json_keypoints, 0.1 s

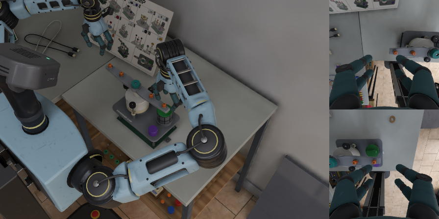R 450 -109 285, 0 1 -100, -1 -100 -1, 49, tips 18 -33 131, 19 33 131, -19 32 131, -19 -33 131. L 454 249 296, 0 -1 -100, 2 -100 1, 50, tips 19 33 131, 19 -33 131, -19 -33 131, -19 33 131. Base. Camera -98 -599 1230, 43 40 -81, 68 -73 0
{"right": {"points": [450.2, -110.2, 405.4, 450.4, -74.8, 285.6, 449.9, -144.1, 285.2], "thumb": [18.1, -32.8, 131.3], "index": [18.6, 32.8, 131.3], "middle": [-18.6, 32.5, 130.9], "ring": [-18.6, -33.1, 131.3]}, "left": {"points": [454.5, 249.9, 416.3, 454.8, 214.3, 296.6, 453.1, 283.9, 296.1], "thumb": [18.5, 32.9, 131.1], "index": [18.6, -33.0, 130.9], "middle": [-18.6, -33.0, 130.9], "ring": [-18.6, 33.1, 130.8]}, "base": [0.0, 0.0, 0.000]}

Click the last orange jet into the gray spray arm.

{"right": {"points": [453.7, -120.7, 417.4, 453.6, -85.6, 297.5, 453.1, -155.1, 297.4], "thumb": [18.1, -32.9, 131.3], "index": [18.6, 33.0, 131.2], "middle": [-18.6, 33.0, 130.7], "ring": [-18.6, -33.5, 131.2]}, "left": {"points": [456.0, 253.1, 417.6, 456.4, 217.9, 297.7, 454.7, 287.6, 297.6], "thumb": [18.5, 32.6, 131.0], "index": [18.6, -33.1, 130.8], "middle": [-18.6, -33.4, 130.8], "ring": [-18.6, 33.4, 130.8]}, "base": [0.3, 0.0, 0.000]}
